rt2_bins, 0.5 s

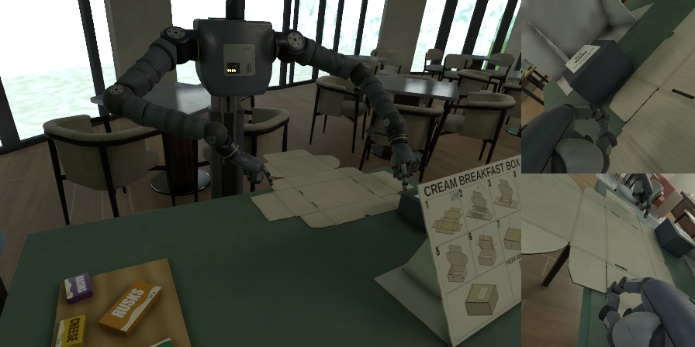R 462 -50 806, 2 7 -100, 26 96 7, 0, tips 33 78 94, 28 110 122, 5 41 64, -10 37 59, -22 37 55. L 558 466 799, 17 -4 -99, -96 20 -17, 0, tips 32 -78 94, 29 -110 122, 5 -40 64, -10 -37 59, -22 -37 54. Base. Camera 1348 -348 1311, -84 31 -44, 33 94 3

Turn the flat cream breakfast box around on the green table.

0 129 129 110 128 128 128 255 128 128 128 128 128 128 128 128 128 128 128 128 128 128 128 127 128 110 128 128 128 255 128 128 128 128 128 128 128 128 128 128 128 128 128 128 128 128 128 128
